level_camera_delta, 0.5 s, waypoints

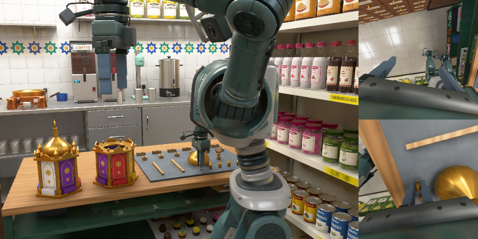R 97 494 1463, 0 100 0, -34 0 94, 16. L -131 54 655, 0 100 0, 7 0 100, 110. Base. Camera 538, 0 19 98, 100 1 0

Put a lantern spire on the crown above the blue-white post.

R346395483500498500485 L500500499 B500500500
